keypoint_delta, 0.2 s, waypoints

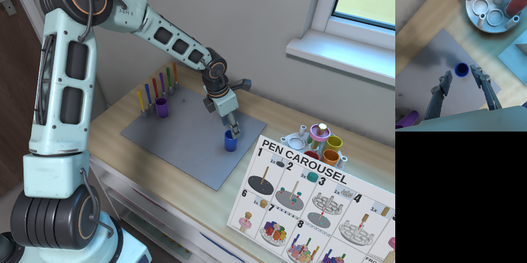R 84 701 649, 24 97 11, 43 -1 -90, 57. Base. Camera 822, -3 74 67, 100 4 0

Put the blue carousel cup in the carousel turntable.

R500534500500500500500501500 B501500501
